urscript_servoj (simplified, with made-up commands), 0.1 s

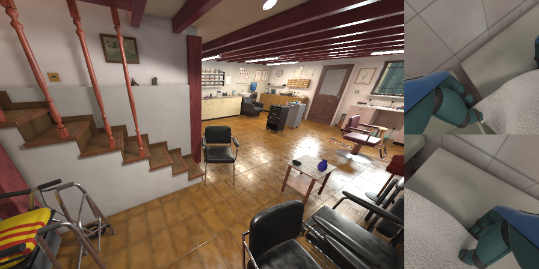R joints 90 9 -117 37 123 -55 57, 661 42 873, -45 23 -86, 84 -22 -50, 15, tips 15 27 124, 21 57 126, 4 59 125. L joints 73 48 -75 60 90 -65 29, 689 230 940, -40 -13 -91, -92 0 40, 2, tips 15 -34 125, 22 -51 126, 2 -52 126. Torso joints 655. Base. Camera -65 3058 1580, -43 -81 -39, -88 47 1
right: servoj([1.5762, 0.1576, -2.0433, 0.6509, 2.1513, -0.9521, 0.9970])
right: rq_move(214)
right: set_thumb([0.015, 0.027, 0.124])
right: set_index([0.021, 0.057, 0.126])
right: set_middle([0.004, 0.059, 0.125])
left: servoj([1.2684, 0.8419, -1.3041, 1.0411, 1.5626, -1.1359, 0.5067])
left: rq_move(249)
left: set_thumb([0.015, -0.034, 0.125])
left: set_index([0.022, -0.051, 0.126])
left: set_middle([0.002, -0.052, 0.126])
set_torso([0.655])
set_base([0.000, 0.000, 0.0000])

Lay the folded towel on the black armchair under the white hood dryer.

right: servoj([1.5637, 0.1435, -2.0378, 0.6140, 2.1530, -0.9625, 0.9789])
right: rq_move(225)
right: set_index([0.021, 0.051, 0.125])
right: set_middle([0.004, 0.054, 0.125])
left: rq_move(255)
left: set_thumb([0.019, -0.072, 0.108])
left: set_index([0.018, -0.026, 0.114])
left: set_middle([0.005, -0.040, 0.120])
